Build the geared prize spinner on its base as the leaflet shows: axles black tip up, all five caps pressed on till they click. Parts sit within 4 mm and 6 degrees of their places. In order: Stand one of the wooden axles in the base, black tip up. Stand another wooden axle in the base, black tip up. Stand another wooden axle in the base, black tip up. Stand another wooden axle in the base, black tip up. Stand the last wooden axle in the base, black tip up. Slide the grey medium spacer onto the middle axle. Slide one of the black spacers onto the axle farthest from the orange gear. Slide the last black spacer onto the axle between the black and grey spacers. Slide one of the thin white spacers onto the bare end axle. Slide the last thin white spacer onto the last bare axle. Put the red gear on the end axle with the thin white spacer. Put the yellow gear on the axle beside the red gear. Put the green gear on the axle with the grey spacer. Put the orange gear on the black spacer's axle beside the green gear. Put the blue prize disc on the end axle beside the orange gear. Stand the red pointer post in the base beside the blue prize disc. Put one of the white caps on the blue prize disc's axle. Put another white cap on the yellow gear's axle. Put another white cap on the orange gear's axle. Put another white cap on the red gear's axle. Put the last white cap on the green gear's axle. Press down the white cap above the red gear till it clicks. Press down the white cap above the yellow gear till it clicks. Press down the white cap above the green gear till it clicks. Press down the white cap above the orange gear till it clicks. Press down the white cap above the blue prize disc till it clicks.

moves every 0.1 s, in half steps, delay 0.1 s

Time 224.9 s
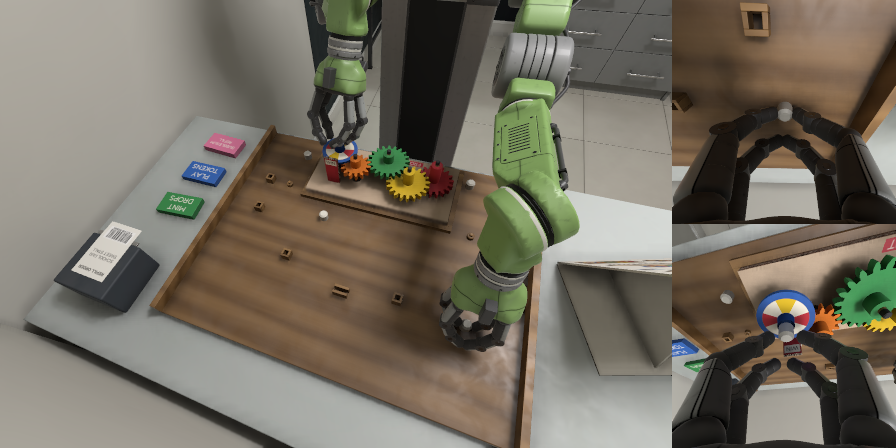C557 R487617377478591464585500447028t518481647i518524646m482513647r482486647e491594468 L537641283491597476593500464013t519515646i518486646m482493646r482504646e569586371

R439484539505550494500i500500501
R431510545507564492500i500497500
R435532544508570491500i500496500
R446550538507574490500
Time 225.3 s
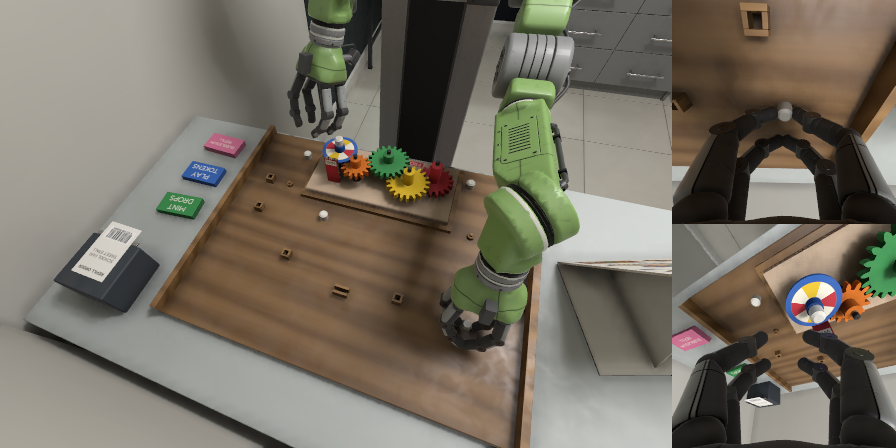C557 R476614383472593476565499424037t518475647i518528647m482524647r482476647e493590468 L537641283491597476593500464013t519515646i518486646m482493646r482504646e569586371

R459562531506572491500
R471570525504562492500
R480570517502552493500
R490558513501536494500
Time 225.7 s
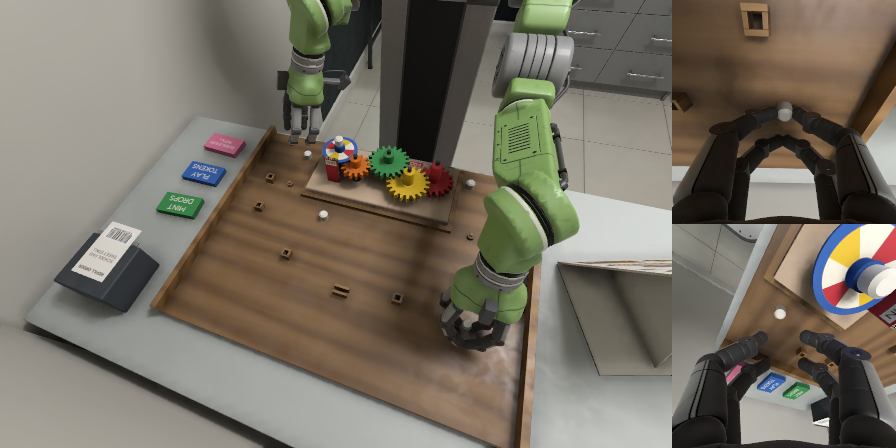C557 R467626390472596494520500402035t518475647i518526647m482524647r482475647e495588467 L537641283491597476593500464013t519515646i518486646m482493646r482504646e569586371

R496542508499520496500
R500522503499508498500
R501508502
hold
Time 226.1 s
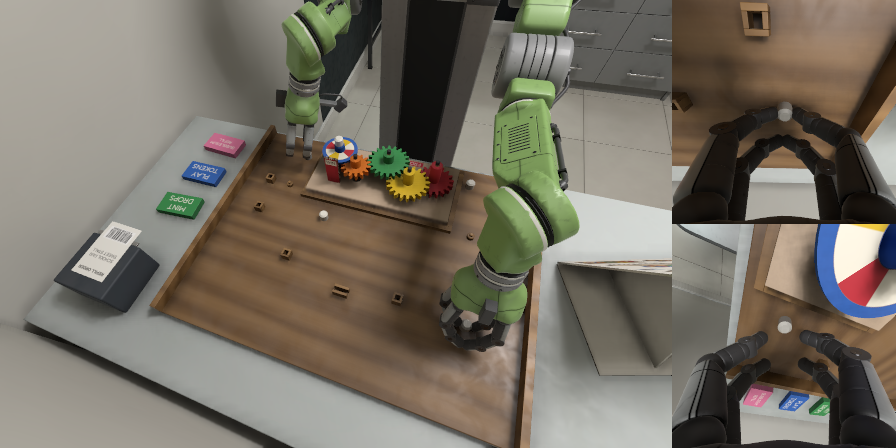C557 R465636392474597500502500400034t518475647i518525647m482524647r482475647e496590467 L537641283491597476593500464013t519515646i518486646m482493646r482504646e569586371

hold
hold
Li500512496
hold
hold
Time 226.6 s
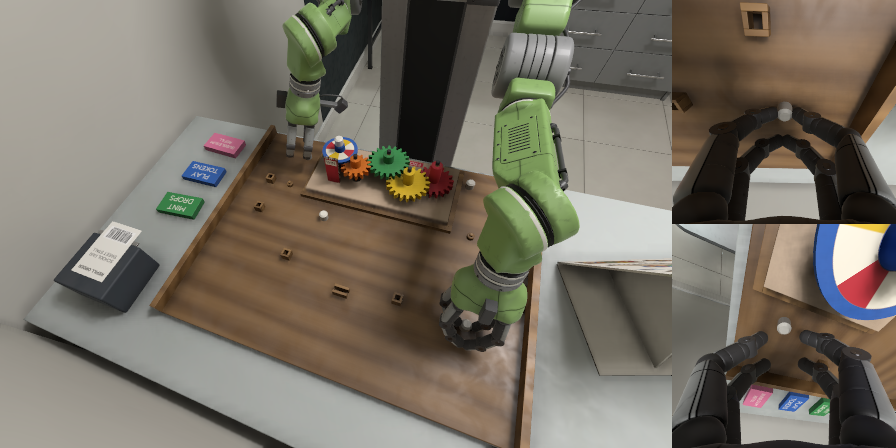C557 R465636392474597500502500400034t518475647i518525647m482524647r482475647e496590467 L537641283491597476593500464013t519515646i518486646m482493646r482504646e569586371

R500512500t500505500i500495500m500494499r500506499 L499474508
R500526500 L496450521498502501500
R501524502t500505500i500495500m500494500r500506500 L489432556500504500500
R501514504t500505500i500495500m500495500r500505500 L480430593500506500500
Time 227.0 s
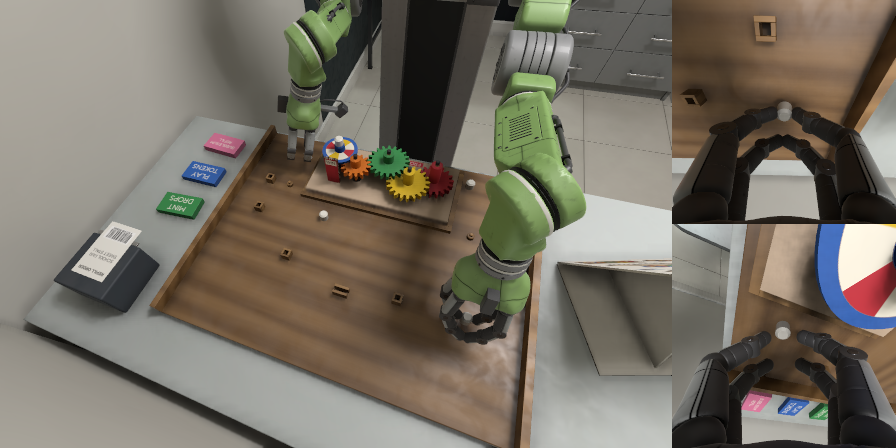C557 R465640392474597500502500400026t518479647i518522647m482520646r482480646e496591467 L537635286490596476593500463013t519515646i518486647m482493646r482504646e569585372

R502506503t500505500i500495500m500495500r500505500 L475432619500508500500
Rt500505500i500495500m500495500r500505500 L470438630502510499500
Rt500505500i500495500m500495500r500505500 L469446634502512499500
Rt500503500i500498500m500495500r500505500 L470452636502512499500
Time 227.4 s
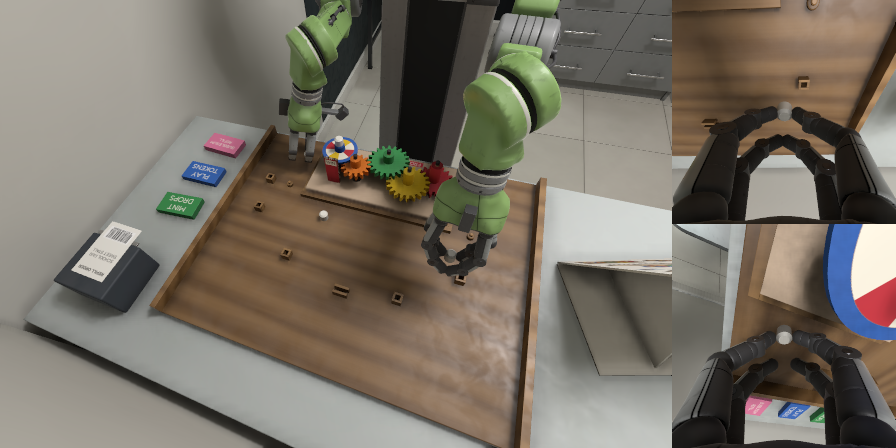C557 R466641392474597500502500400016t518485647i518517647m482514647r482485647e496591467 L531621310489596475591500458013t519515646i518486647m482493646r482504646e571587388

R500500500t500500499i500500499m500495500r500505500 L471458637504512499500
Rt500499499i500500499m500495500r500505500 L470464636504512499500
Rm500495500r500505500 L470472630503510500500
Rm500495500r500505500 L474482615502506499500
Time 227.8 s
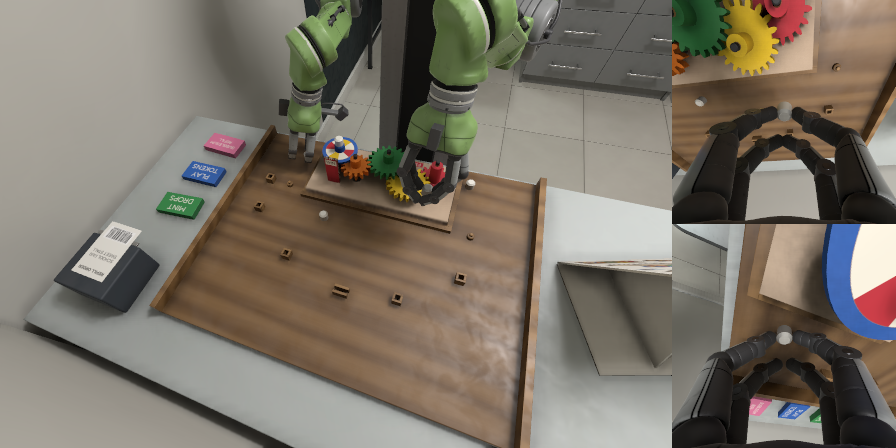C557 R466641392474597500502500400017t518484646i518517647m482509647r482491647e496591467 L525613338487596477587500450013t519515646i518486647m482493646r482504646e575587404

Rt500503499i500495499m500496498r500504498 L482494589502504499500
Rt500507498i500490497m500491496r500508496 L489502558
Rt500510497i500486495m500487493r500512493 L495506529
Rm500488494
